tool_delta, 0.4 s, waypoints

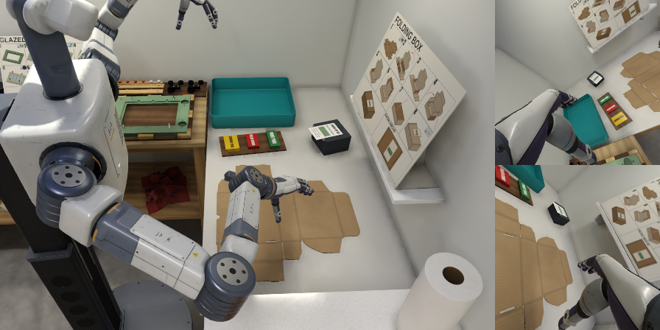R 132 881 772, 37 93 -6, 63 -21 75, 96, tips 15 -12 123, 21 106 124, 4 106 125, -13 107 122, -28 104 102. L -162 564 1269, 0 100 0, -99 0 -14, 96, tips 15 12 123, 21 -106 124, 4 -106 125, -13 -107 122, -28 -104 102. Base. Camera 1854, 1 68 73, 100 -1 0

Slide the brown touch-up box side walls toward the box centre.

R496414558539519552500t500500500i500500500r500500500l500500500 L500500501 B500499500
